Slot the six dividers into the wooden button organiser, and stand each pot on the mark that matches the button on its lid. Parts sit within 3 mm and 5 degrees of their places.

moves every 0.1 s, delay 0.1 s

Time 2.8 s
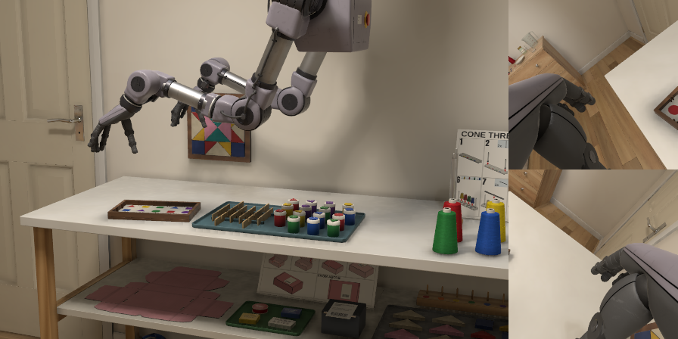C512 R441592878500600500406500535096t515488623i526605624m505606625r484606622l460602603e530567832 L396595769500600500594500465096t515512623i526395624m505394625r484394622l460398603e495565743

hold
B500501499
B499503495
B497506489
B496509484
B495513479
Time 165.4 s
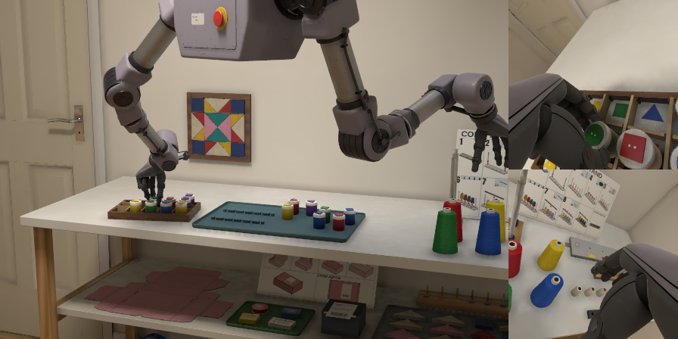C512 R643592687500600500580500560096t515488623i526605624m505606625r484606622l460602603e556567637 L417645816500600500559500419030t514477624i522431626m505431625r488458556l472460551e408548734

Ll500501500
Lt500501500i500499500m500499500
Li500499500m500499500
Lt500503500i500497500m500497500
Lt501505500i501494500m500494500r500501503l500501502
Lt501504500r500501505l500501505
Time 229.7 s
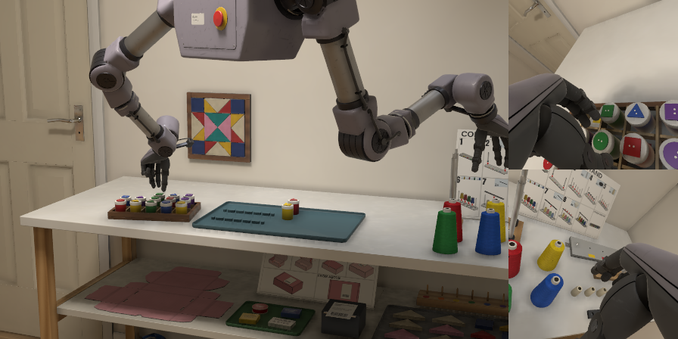C512 R643592687500600500580500560096t515488623i526605624m505606625r484606622l460602603e556567637 L425634815500600500548500412044t515482625i523423626m505424625r489460566l473462559e400537737

L553501491500502500500
L553501491500503499500
L553500491
L551500490500502500500
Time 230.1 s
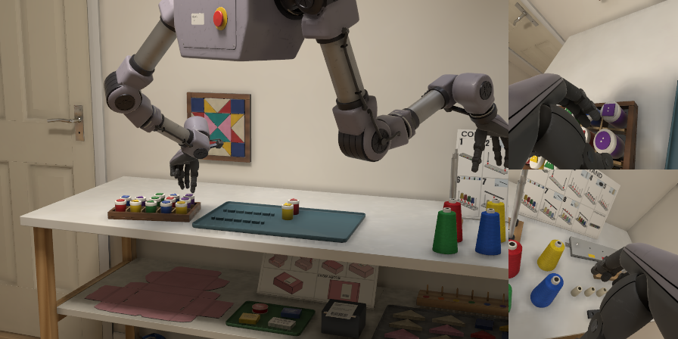C512 R643592687500600500580500560096t515488623i526605624m505606625r484606622l460602603e556567637 L448634810500600500545500411044t515482625i523423626m505424625r489460566l473462559e411552730

L553501490500502500500
L554501490500502500500
L553500491500502500500
L552500491500502500500
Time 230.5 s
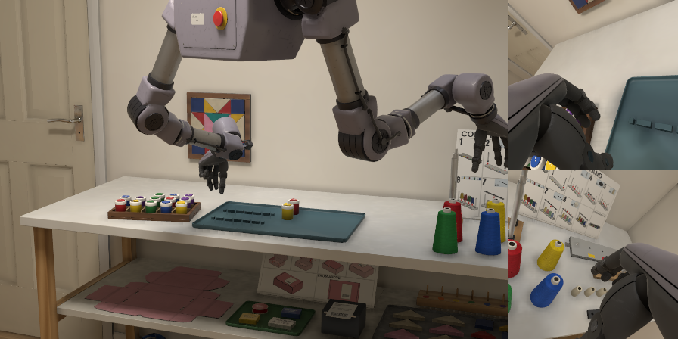C512 R644592687500600500580500560096t515488623i526605624m505606625r484606622l460602603e556567637 L472634806500600500543500410044t515482625i523423626m505424625r489460566l473462559e429565723

L552501491500502500500
L552501490500502500500
L552500490500503499500
L553500490
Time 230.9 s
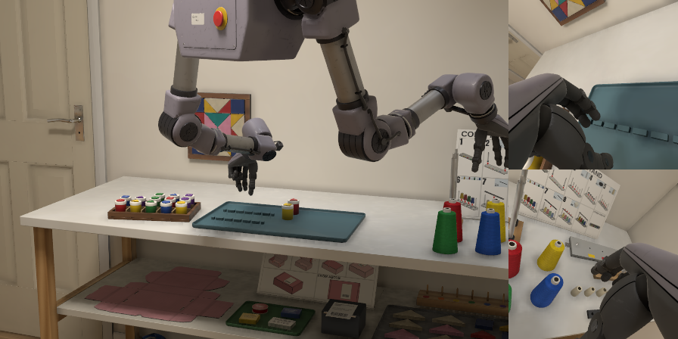C512 R644592687500600500580500560096t515488623i526605624m505606625r484606622l460602603e556567637 L495634802499600500540501408044t515482625i523423626m505424625r489460566l473462559e451572718

L552500491500502500500
L545502492500502500500
L536505493500502500500
L523511496
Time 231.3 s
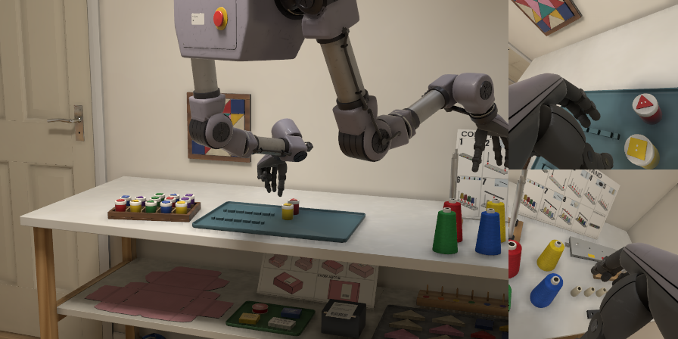C512 R644592687500600500580500560096t515488623i526605624m505606625r484606622l460602603e556567637 L517634798500600500537500407044t515482625i523423626m505424625r489460566l473462559e470573715

L512516498
L503512499
L501504499
hold
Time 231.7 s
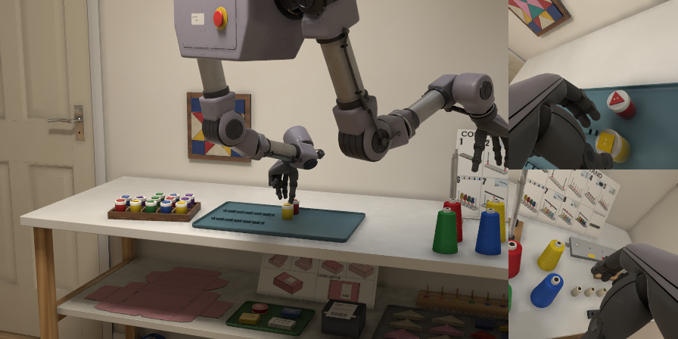C512 R643592687500600500580500560096t515488623i526605624m505606625r484606622l460602603e556567637 L523639796499600500536500407044t515482625i523423626m505424625r489460566l473462559e477572716

hold
L500507500
L500514500500499500500
L500515500
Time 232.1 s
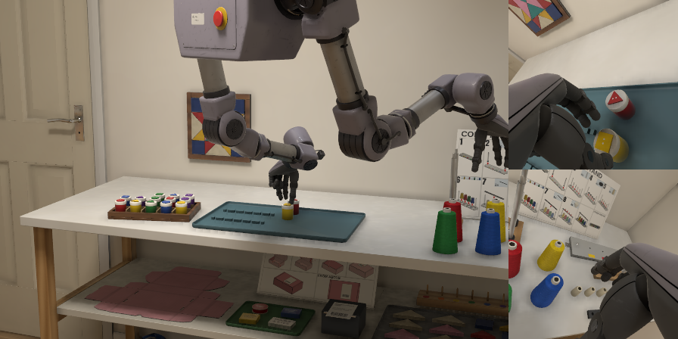C512 R643592687500600500580500560096t515488623i526605624m505606625r484606622l460602603e556567637 L524640796500600500536500407044t515482625i523423626m505424625r489460566l473462559e477572716

L500512499
L500507499
hold
hold
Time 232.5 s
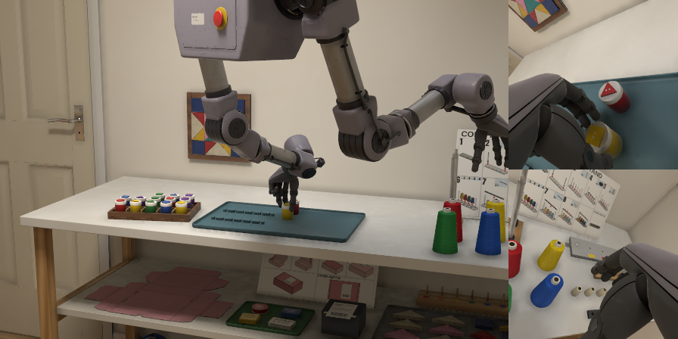C512 R643592687500600500580500560096t515488623i526605624m505606625r484606622l460602603e556567637 L524646796500600500537500407044t515482625i523423626m505424625r489460566l473462559e479572717

Lt500498500i500503500m500502500
Lt500494500i499506500m500505500
Li499506500m500505500
Lt500495500i499506500m500505500
Lt500495500i499507500m500505500
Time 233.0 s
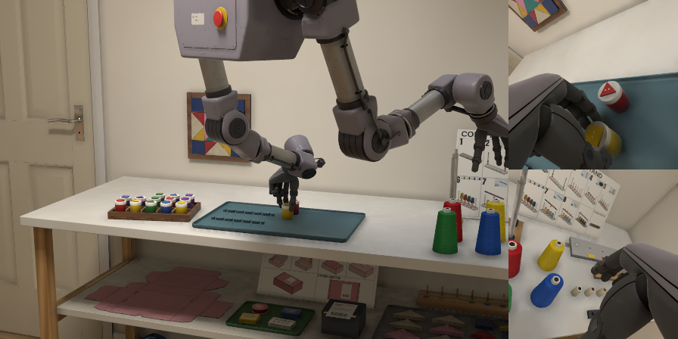C512 R643592687500600500580500560096t515488623i526605624m505606625r484606622l460602603e556567637 L524646796500600500537500407035t515478625i523428626m505428625r489460566l473462559e479572717

Lt500500499i500501500m500505500
Lt500496499i500503499m500501499
L500500500t501490498i500505499m500502499r500500499l500500499
Lt501485497i499507498m500503498r500500497l500500497
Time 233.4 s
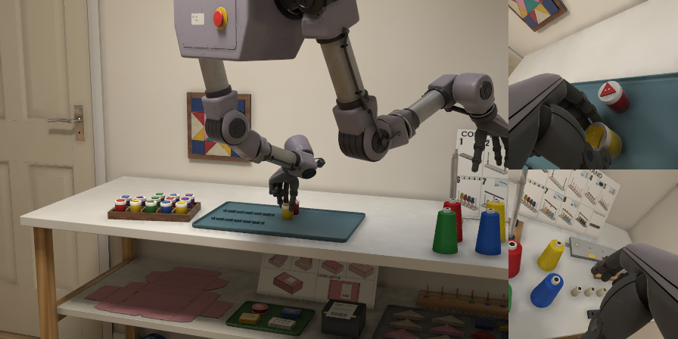C512 R643592687500600500580500560096t515488623i526605624m505606625r484606622l460602603e556567637 L524646796500600500537500407032t515478625i522431626m505431625r489460566l473462559e479572717

Lm500505498
L500498500i499508498r500500497
L500487500r500500497l500500498
L500476500l500500498
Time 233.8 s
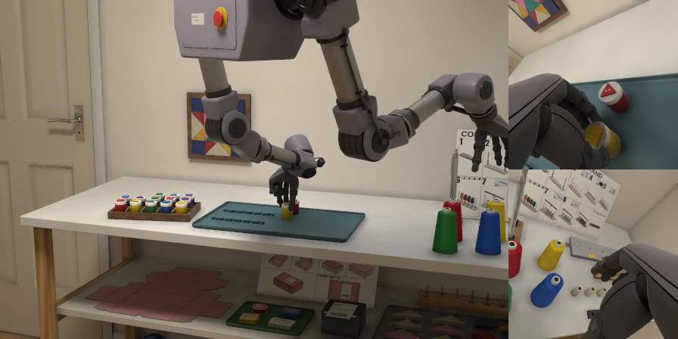C512 R643592687500600500580500560096t515488623i526605624m505606625r484606622l460602603e556567637 L524645796500600500537500407031t515477624i522431626m505431625r489460562l473462556e479572717

L500468500r500500497l500500498
L499465500l500499498
L491471503500499500500r500499497l500499498
L480482506500498500500
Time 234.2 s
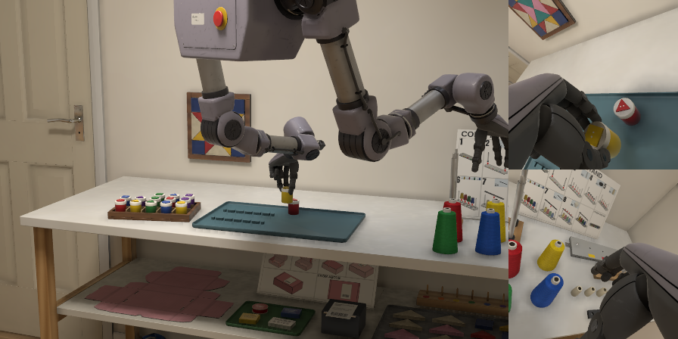C512 R644592687500600500580500560096t515488623i526605624m505606625r484606622l460602603e556567637 L523631796500600500537500407031t515477624i522431626m505431625r489460559l473462553e476573714

L467491510500498500500r500499498l500499498
L457496514500497500500
L450499515499497500500
L448500515500497500500t502487498r500499499l500499499
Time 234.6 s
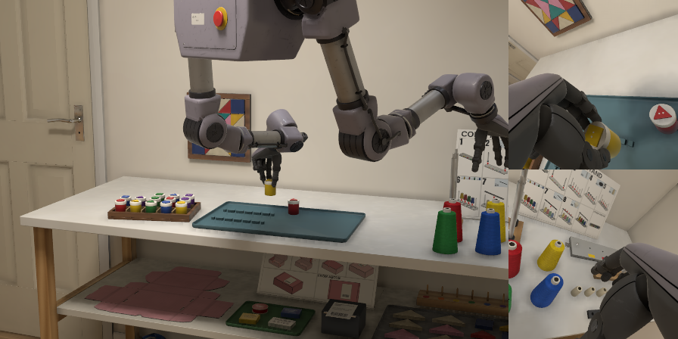C512 R644592687500600500580500560096t515488623i526605624m505606625r484606622l460602603e556567637 L508627801500600500541500409031t515477624i522431626m505431625r488459557l472461551e464573717

L448500515500497501500
L449500516500497501500
L450499516500497500500
L449500515500497500500
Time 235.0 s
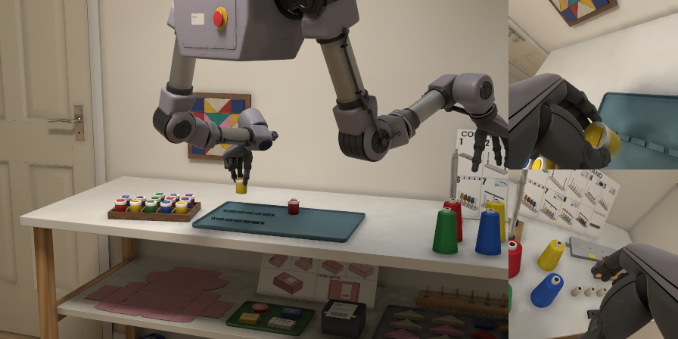C512 R644592687500600500580500560096t515488623i526605624m505606625r484606622l460602603e556567637 L485627808500600500544500410031t515477625i522431626m505431625r488458556l472460551e444570724

L448500515500497500500
L449500515500497500500
L448499515500497500500
L448499515500497501500
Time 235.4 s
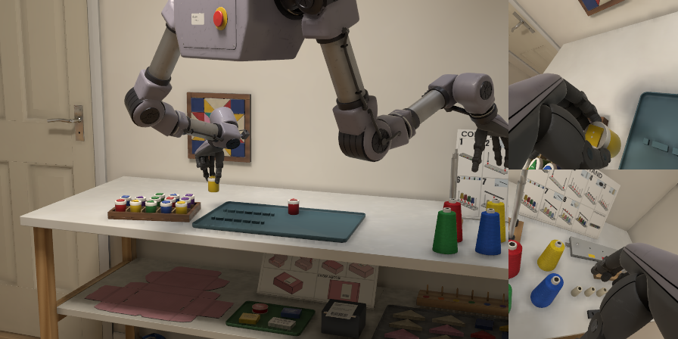C512 R643592687500600500580500560096t515488623i526605624m505606625r484606622l460602603e556567637 L463627814500600500548500412031t515477625i522431626m505431625r488458556l472460551e423560732

L448500516500497501500
L448500516500497500500
L448499515500497500500
L449499515501497500500
